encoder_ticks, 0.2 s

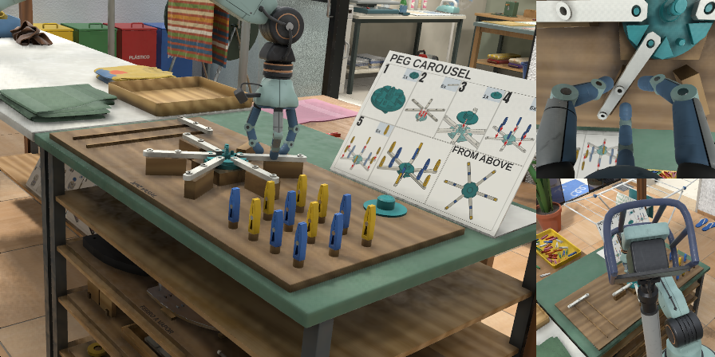R joints 22 52 61 -2 62 -79, 581 -256 909, -4 -7 -100, 52 85 -8, 37, tips 0 -26 147, 23 13 147, -24 14 147. Torso joints 285. Base. Camera -285 -1265 1302, 61 72 -32, 78 -63 8
2293,2635,2740,2025,2749,1146,37,0,-26,147,23,13,147,-24,14,147,285,0,0,2048

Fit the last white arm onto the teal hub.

2274,2604,2748,2024,2775,1192,36,0,-25,147,23,13,147,-23,14,147,285,0,0,2048
